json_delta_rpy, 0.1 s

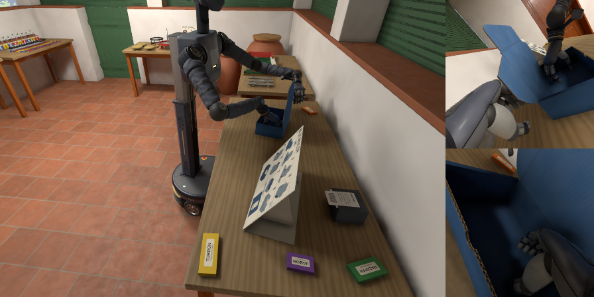R 509 -48 17, 0 0 -100, 87 49 0, 62, tips 15 8 125, 21 85 125, 4 84 125, -12 86 122, -28 88 109. L 617 187 119, 10 -45 -89, -21 86 -46, 31, tips 15 -24 125, 21 -70 125, 4 -70 125, -13 -71 121, -28 -73 110. Base. Camera 666 -1380 780, -28 77 -57, 94 34 0

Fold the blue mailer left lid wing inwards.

{"right": {"thumb": {"thumb_x": 0.8, "thumb_y": 0.9, "thumb_z": 0.2}, "middle": {"middle_x": 0.0, "middle_y": 1.1, "middle_z": 0.0}}, "left": {"position": {"x": -14.9, "y": -1.0, "z": 0.5}, "rotation": {"roll": 1.0, "pitch": 0.4, "yaw": 2.5}}}
